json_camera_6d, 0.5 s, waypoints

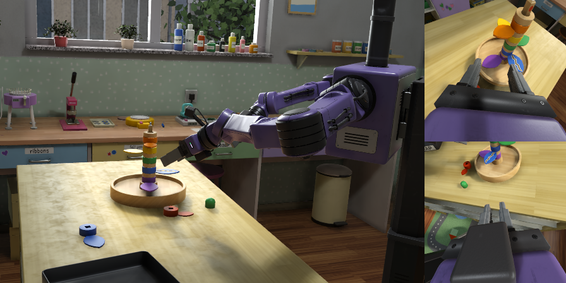R 63 1 1771, -65 65 -40, -65 -21 73, 20. L -112 47 1503, -75 42 51, 49 -17 86, 60. Camera 543, 6 -97 -23
{"right": {"position": [0.063, 0.001, 1.771], "rotation": [-0.386, -0.733, -0.560, -0.652, -0.214, 0.728], "gripper": 0.020}, "left": {"position": [-0.112, 0.047, 1.503], "rotation": [-0.450, -0.890, 0.075, 0.486, -0.174, 0.857], "gripper": 0.060}}

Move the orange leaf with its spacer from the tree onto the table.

{"right": {"position": [0.063, 0.001, 1.771], "rotation": [-0.386, -0.733, -0.560, -0.652, -0.213, 0.728], "gripper": 0.020}, "left": {"position": [-0.143, -0.029, 1.554], "rotation": [-0.449, -0.890, 0.075, 0.486, -0.173, 0.857], "gripper": 0.060}}
